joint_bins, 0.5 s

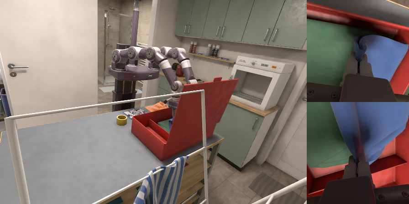R joints -17 72 -3 66 -5 33 -68, 614 -34 972, 21 1 -98, 98 -2 21, 7. L joints -7 64 9 66 -17 32 113, 614 156 975, 20 13 -97, 98 3 20, 8. Torso joints 866. Base. Camera 1218 -794 1462, -69 62 -38, 62 78 13

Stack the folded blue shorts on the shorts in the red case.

125 123 136 142 131 122 129 11 127 124 136 140 128 124 129 15 128 128 128 128
